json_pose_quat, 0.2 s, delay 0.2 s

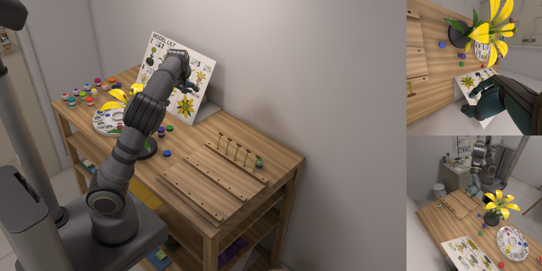R 538 170 288, 72 -20 -66, -15 89 -44, 6, tips 18 24 104, 18 56 106, 5 28 64. Base. Camera -238 -669 1022, 54 55 -64, 71 -70 0
{"arm": {"position": [0.538, 0.170, 0.288], "rotation": [0.370, -0.158, 0.898, -0.179], "gripper": 0.006, "thumb": [0.018, 0.024, 0.104], "index": [0.018, 0.056, 0.106], "middle": [0.005, 0.028, 0.064]}, "base": [0.000, 0.000, 0.000]}

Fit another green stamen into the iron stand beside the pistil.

{"arm": {"position": [0.608, 0.076, 0.257], "rotation": [0.279, 0.102, 0.913, -0.278], "gripper": 0.005, "middle": [0.005, 0.029, 0.064]}}
